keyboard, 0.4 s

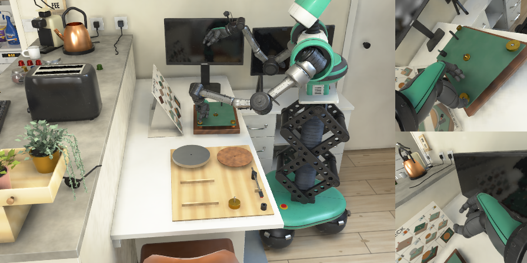R 41 650 2192, -68 63 -36, -47 -1 88, 20, tips 14 23 124, 15 71 126, 7 44 74, -10 40 66, -22 39 59. L 15 957 1837, -5 100 -2, -27 -4 -96, 50, tips 6 -11 124, 24 -75 125, 6 -76 126, -10 -40 66, -21 -39 60. Base. Camera 1034, -1 49 87, 100 2 0

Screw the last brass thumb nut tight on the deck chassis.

L> a16 f1 s16 x21 thumb 5 -6 -2
